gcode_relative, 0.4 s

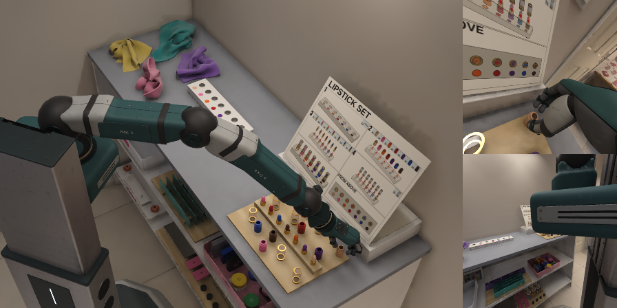R 229 -727 51, 17 0 -99, -3 -100 0, 26, tips 15 27 124, 24 68 125, 7 67 125. Base. Camera -798 -753 1401, 66 24 -71, 35 -94 1

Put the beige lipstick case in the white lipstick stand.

G91 G1 X0.0 Y0.4 Z-12.6 A0.0 B0.0 C0.0 S26.3
